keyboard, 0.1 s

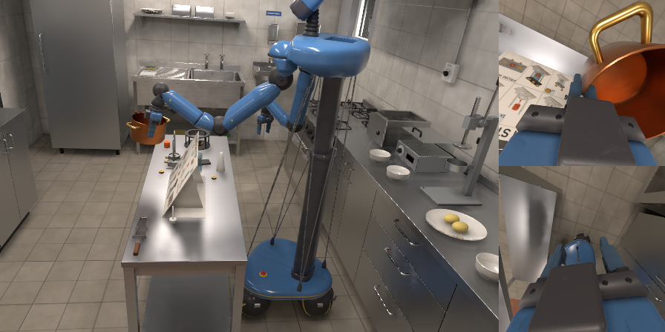R 160 880 2461, -4 100 7, 82 -1 57, 66. L -430 671 1731, -25 97 -3, -36 -7 93, 7. Base. Camera 962, 3 42 91, 100 -7 0

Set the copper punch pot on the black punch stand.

L> x7 B -1 0 -1.0
